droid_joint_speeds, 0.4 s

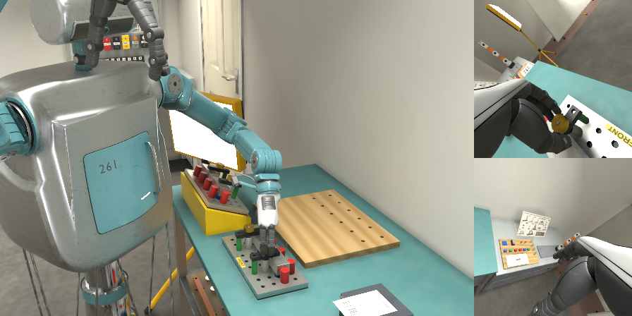R joints 126 40 -61 77 81 -115 34, 453 -281 661, 0 0 -100, 100 0 0, 96, tips 15 -12 123, 21 106 124, 4 106 125. L joints 10 56 -30 118 61 -53 -16, 366 230 93, 1 0 -100, -61 79 0, 34, tips 15 -16 125, 23 -65 126, 6 -64 126. Torso joints 442. Base. Camera 896 -704 767, -51 78 -37, 84 54 -2

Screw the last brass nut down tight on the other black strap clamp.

[0.00, 0.00, 0.00, 0.00, 0.00, 0.00, 0.00, 0.00, 0.000, 0.000, 0.000, 0.000, 0.000, 0.000, 0.000, 0.000, 0.000, 0.43, -0.07, -0.23, -0.40, 0.84, -0.37, -1.37, 0.89, 0.005, -0.051, -0.010, -0.003, 0.016, -0.006, 0.000, 0.016, -0.009, 0.000, 0.000, 0.000, 0.000]
